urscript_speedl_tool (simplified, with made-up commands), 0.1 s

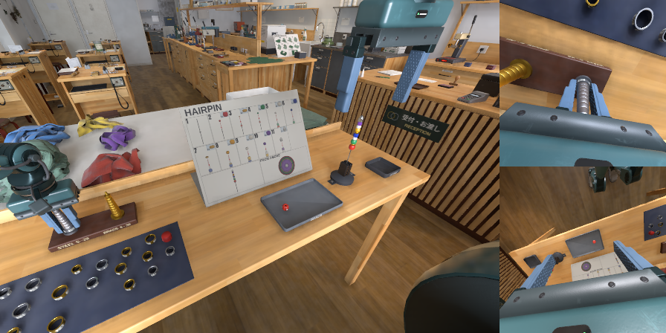R 195 105 329, 0 100 0, -93 0 -36, 110. L -473 440 351, 0 100 0, -87 0 -50, 25. Base. Camera 476, 0 59 81, 100 0 0

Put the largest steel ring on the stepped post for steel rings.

right: speedl(in_tool([0.000, 0.000, 0.000, 0.00, 0.00, 0.00]), a=5)
right: rq_move(0)
left: speedl(in_tool([0.001, 0.000, 0.003, -0.04, 0.00, 0.00]), a=5)
left: rq_move(173)
set_base([0.000, 0.000, 0.00])
